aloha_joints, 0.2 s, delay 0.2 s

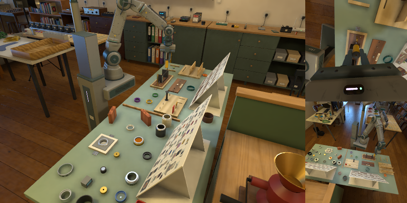R joints 26 13 -25 115 7 54 -81, 338 -312 154, 0 0 -100, 45 -89 0, 24. Torso joints 489. Base. Camera -871 -1046 680, 68 49 -54, 59 -81 2
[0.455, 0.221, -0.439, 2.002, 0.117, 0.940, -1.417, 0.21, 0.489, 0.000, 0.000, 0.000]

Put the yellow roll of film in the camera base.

[0.480, 0.296, -0.418, 2.063, 0.166, 0.811, -1.463, 0.00, 0.489, 0.000, 0.000, 0.000]
